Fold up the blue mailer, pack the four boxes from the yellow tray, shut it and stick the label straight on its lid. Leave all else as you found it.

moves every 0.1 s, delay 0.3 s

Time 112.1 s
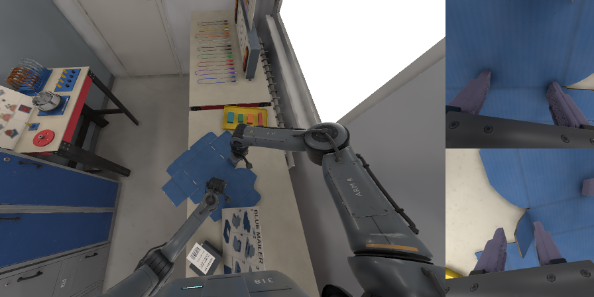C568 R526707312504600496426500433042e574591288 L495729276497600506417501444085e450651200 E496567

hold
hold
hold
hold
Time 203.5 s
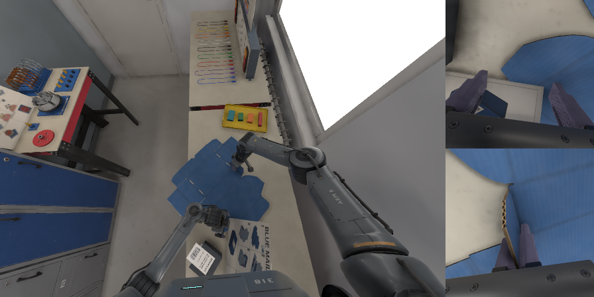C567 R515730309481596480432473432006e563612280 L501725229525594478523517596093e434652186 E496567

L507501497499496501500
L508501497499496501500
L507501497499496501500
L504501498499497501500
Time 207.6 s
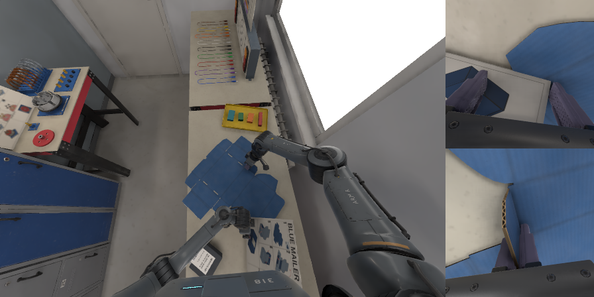C568 R543729310481596479435472429006e583609279 L538724227525595479505520598093e455651194 E496567

hold
hold
hold
hold
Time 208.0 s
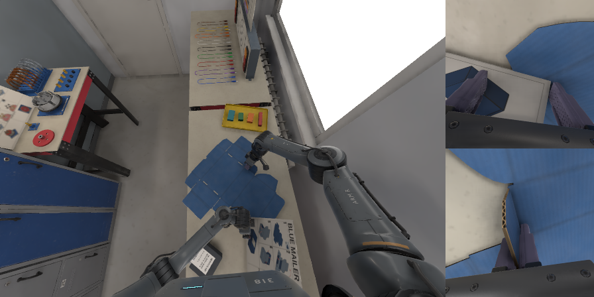C568 R543729310482596479435472429006e583609279 L538724227525595479505520598093e455651194 E496567

hold
hold
hold
R499503499500499499500
hold
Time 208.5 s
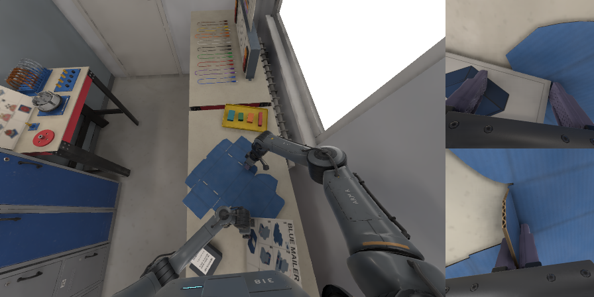C568 R543729310482596479435472429006e583609279 L538724227525595479505520598093e455651194 E496567

hold
hold
hold
hold
R500503499500500500500
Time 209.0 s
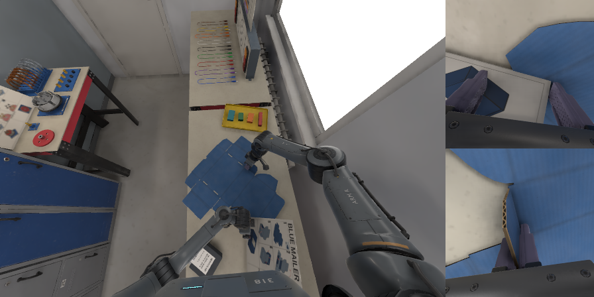C567 R535730311482596479435473429006e576610280 L531725229525595479506520598093e448652196 E496567

hold
hold
hold
hold
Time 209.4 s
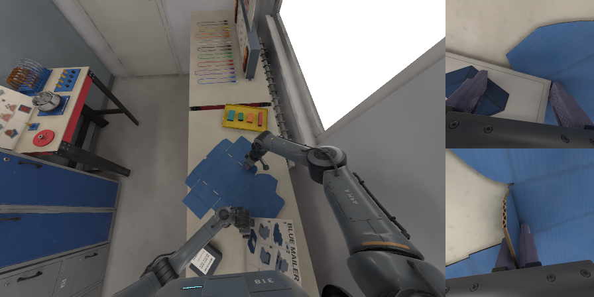C568 R543729310482596479435472429006e583609279 L538724227525595479505520598093e455651194 E496567

hold
hold
hold
hold
hold
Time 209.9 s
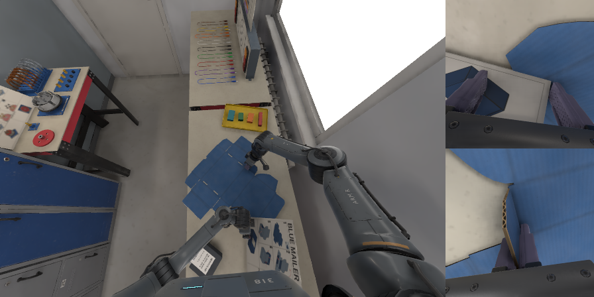C568 R543729310482596479435472429006e583609279 L538724227525595479505520598093e455651194 E496567

L500500497
L499500494
L499500492
L499501490
L499502487
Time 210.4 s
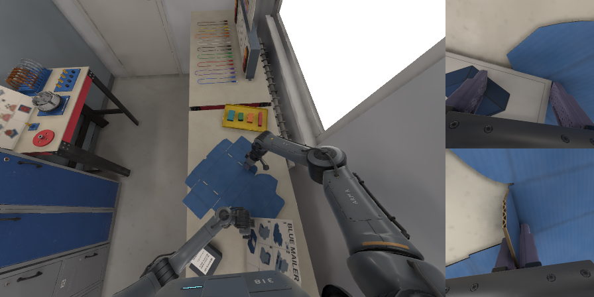C567 R536730311482596479435472429006e576610280 L531725229525595479505520598094e448652195 E496567

L499502486
L499502485498501500500
L499502483
L499502481
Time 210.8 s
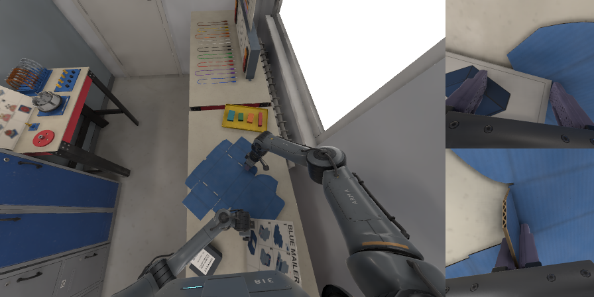C567 R536730310482596477436471429006e576610280 L531725227525595481504518598094e446652195 E496567

L499503480
L498503479
L499503480
L499504479
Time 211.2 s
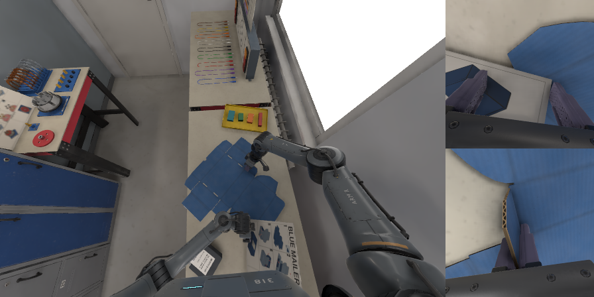C566 R538729315482595476436470429007e579609286 L534723232526595483503517599094e447651200 E496567

L499504479
L499504478
L499504477
hold
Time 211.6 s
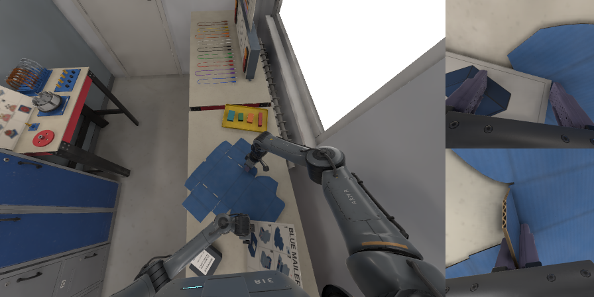C567 R535730308482595475436469430007e575611280 L531725225526595484503516599094e442652194 E496567

L499504477
L499504477
L499504476
hold
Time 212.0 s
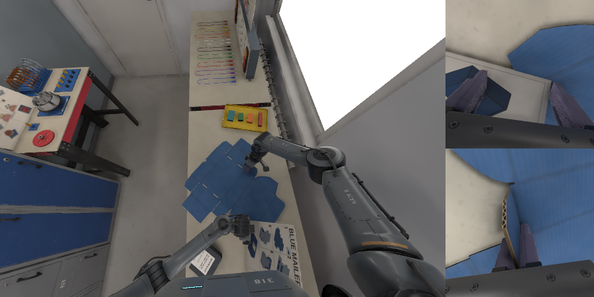C567 R535730308481595475436469430007e576611280 L531725224526595485502515599094e441652193 E496567

L499504476
L499505476
L499505475
hold
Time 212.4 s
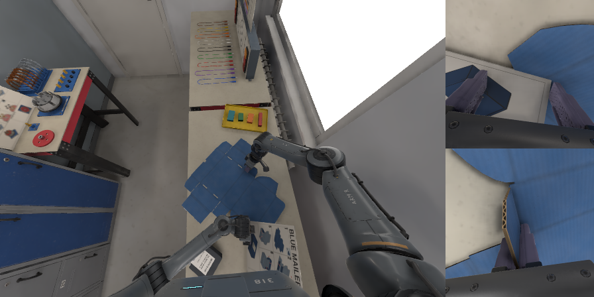C567 R535730307481595474436468430007e576611280 L531724224526595485502515599094e441652193 E496567

hold
L499505475
hold
hold
